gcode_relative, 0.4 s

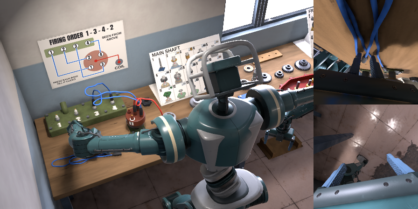R 137 -431 695, 0 0 -100, -70 -71 0, 110. L 386 395 773, -24 -59 -77, 93 -36 -2, 24. Base. Camera -785 543 2211, 67 -24 -70, -37 -93 -3

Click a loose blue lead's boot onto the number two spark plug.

T2 G91 G1 X-4.0 Y-1.7 Z1.0 A0.0 B0.0 C0.0 S29.4
